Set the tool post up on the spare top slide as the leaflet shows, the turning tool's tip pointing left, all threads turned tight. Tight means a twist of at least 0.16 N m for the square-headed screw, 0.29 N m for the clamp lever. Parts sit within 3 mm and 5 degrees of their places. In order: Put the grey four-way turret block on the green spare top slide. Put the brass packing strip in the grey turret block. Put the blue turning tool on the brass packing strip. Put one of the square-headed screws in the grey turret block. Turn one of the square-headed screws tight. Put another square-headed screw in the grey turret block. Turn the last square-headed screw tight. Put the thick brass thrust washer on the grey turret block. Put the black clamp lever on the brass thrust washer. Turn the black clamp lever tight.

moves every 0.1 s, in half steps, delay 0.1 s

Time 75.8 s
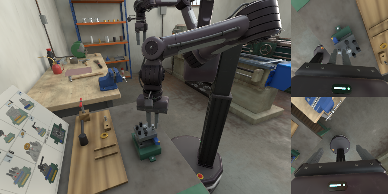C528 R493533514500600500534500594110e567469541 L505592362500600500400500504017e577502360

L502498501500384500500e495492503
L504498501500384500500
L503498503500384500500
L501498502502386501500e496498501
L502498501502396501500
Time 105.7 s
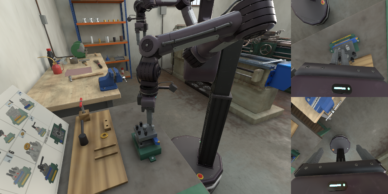C528 R493533514500600500534500594110e567469542 L502592369500600500480500402009e573499361

L504500501500610500500e491474516
L504500501500616500500e493484511
L502500501500616500500e497502497
L502500501500616500500
L502500501499616502500e496500499
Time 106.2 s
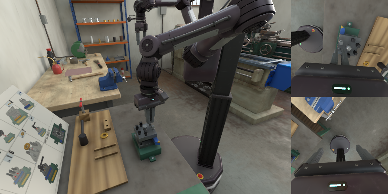C528 R493533514500600500534500594110e567469541 L502592369500600501406500467009e572495363

L502500501499616502500e499508496
L502500501499616502500
L502500501499616502500e497502497
L502500501500618500500e495504495
L502500501500618500500
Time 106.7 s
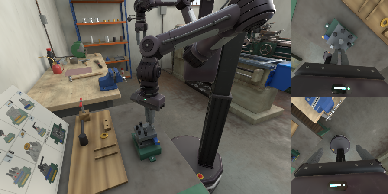C528 R493533514500600500534500594110e567469542 L502592369500600500437500578009e572495363

L502500501499616502500e499504498
L502500501499616502500e500508494
L502500501500616500500
L502500501500616500500e497504497
L501500502499616502500
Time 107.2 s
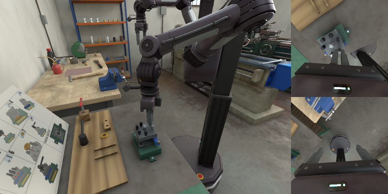C528 R493533514500600500534500594110e566469542 L502592369500600500533500594009e572494364

L501500502502616501500e498502499
L501500502500616500500e498510493
L501500502500604500500
L501500502502586501510
L501500502500550500508
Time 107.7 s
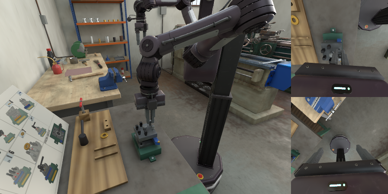C528 R493533514500600500534500594110e567469541 L502592369500600500599500515009e572495363

L501500502500518500500
hold
hold
L504496501
hold
